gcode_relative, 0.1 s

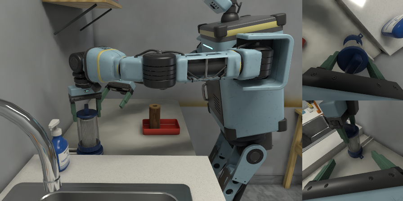R 527 79 1036, 42 68 -60, 85 -53 -1, 110. L 602 191 1020, 0 -1 -100, 87 50 0, 80. Base. Camera 366 1025 1369, -1 -95 -32, -100 1 1

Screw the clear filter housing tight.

T2 G91 G1 X0.0 Y0.0 Z0.0 A0.0 B0.0 C0.0 S70.7
